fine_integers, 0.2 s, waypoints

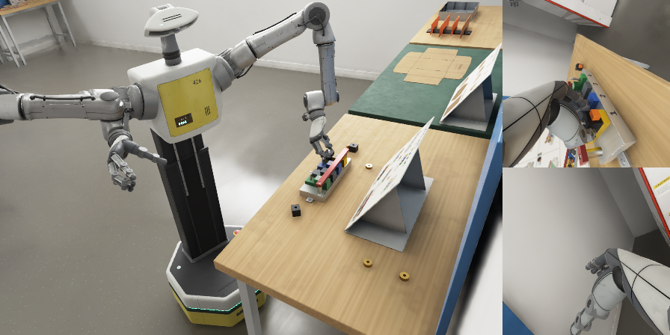R 530 -324 427, 85 42 -31, 48 -86 17, 104, tips 9 -10 133, 25 112 135, 7 113 135, -11 113 131. L 425 427 71, 57 24 -78, -38 92 0, 25, tips 15 -30 134, 25 -71 136, 7 -71 135, -11 -46 60. Base. Camera 1334 -508 935, -70 43 -57, 58 81 -11
52960,-32364,42735,-22954,-7577,-17440,10370,876,-997,13307,2490,11224,13492,653,11267,13535,-1139,11307,13135,42501,42734,7065,-4835,24320,1669,2504,1515,-2960,13377,2505,-7074,13559,715,-7095,13537,-1115,-4626,6021,0,0,0

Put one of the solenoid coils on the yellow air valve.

52985,-32365,42731,-22953,-7580,-17446,10370,877,-993,13308,2491,11221,13493,654,11266,13535,-1140,11305,13136,42583,42754,6987,-4833,24322,1676,2787,1501,-2783,13384,2514,-7274,13552,735,-7267,13535,-1111,-4548,6080,-3,-3,0
